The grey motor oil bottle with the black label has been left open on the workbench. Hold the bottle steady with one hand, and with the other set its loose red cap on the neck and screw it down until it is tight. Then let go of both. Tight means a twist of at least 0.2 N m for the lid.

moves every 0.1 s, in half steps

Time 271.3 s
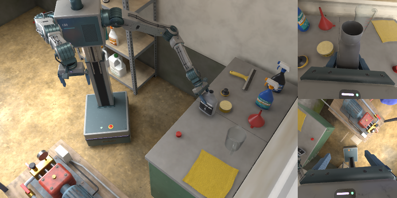C552 R402754473500600500400500491110e359732548 L591880540552565444427500432056e526817651

R495506471484502486500e498568468 L402444460498544498500
R499512456476502481500e497598459 L379458449498548498500
R504516436469502474500 L364474441498550498500
R507518424463502469500 L359480436498552498500
R508516416460504467500 L355480436498552498500
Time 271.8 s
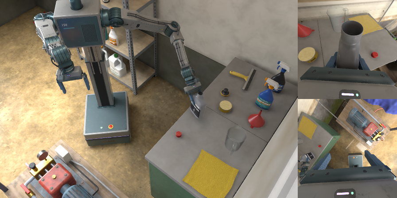C552 R403756463513598484401511491110e358749541 L569874530532565431409500458056e529811653

R510512417458504465500 L354478438498554500500
R510512419458504465500 L352476440498554500500
R510514423460500467500 L352478442496554500500
R510526439461496469500 L350478439496552500500
R509542459463488471500 L350480439496552500500
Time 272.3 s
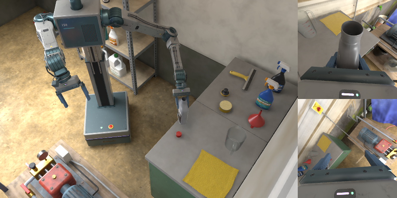C552 R406760447533585459406530486110e356766536 L542872518506565425400500492056e524823649

R509564491463480473500 L350480439496552500500
R508582519464472478500 L352480440496552500500
R505596541466466482500 L352478442496552500500
R502604553468462484500 L354478444496552500500
R497610554468460484500 L354478446498552500500
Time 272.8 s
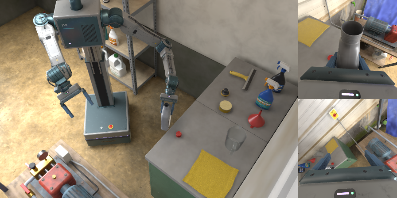C552 R409776448554567449416538461110e357800540 L513870505479565427404500527056e513840636

R493614554468460484500 L354478446498552500500
R490620549468460484500 L354478446498552502500
R486624545468460484500 L356480446498552502500
R483628542468460484500 L357480448498552502500
R479630540468462484500 L357480448496552500500
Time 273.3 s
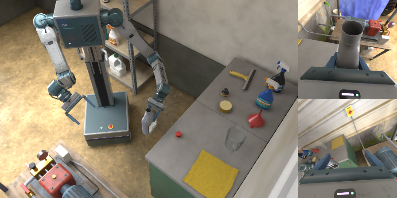C552 R408800457573550454435534432110e353829552 L486868494455565439419499559056e496852616

R477632538470462484500 L357480448496552500500
R474632535470462484500 L357480450498552502500
R468634530469462486500 L359480450498552502500
R465636526469464486500 L359480450498552502500
R461636523471464486500 L359480450498552502500
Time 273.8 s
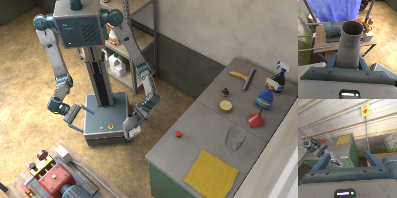C552 R403827462588534466458523412110e342848562 L459866484436565458445500583056e477855593

R461636521471464486500 L359480450498552502500
R457636519471466486500 L361480453498552502500
R456634517471466486500 L363480453498552500500
R456628515473470487500 L363480453498552500500
R458614511477472487500 L365478453500550500500
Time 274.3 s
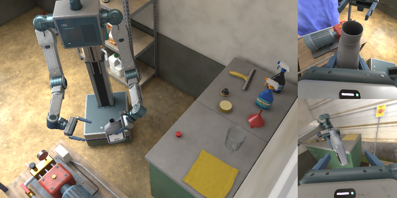C552 R396855465596521483481508402110e330853564 L432864473426565483478500597056e457847571

R467588510483478490500 L374480456500548502500
R475562509487486494500 L388480462500542502500
R485534508492492497500 L413482473500534502500
L439484485498524502500
R497502506498498500500 L466486496
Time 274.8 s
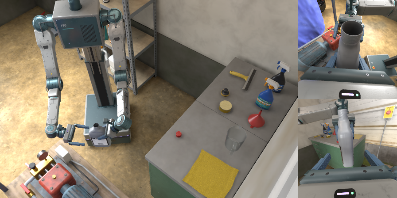C552 R391868466599515492492501400110e325851561 L411862465424565504505499600056e443830554

R499496506
L496490503500502500500
hold
R500496504
L499492506500500502500
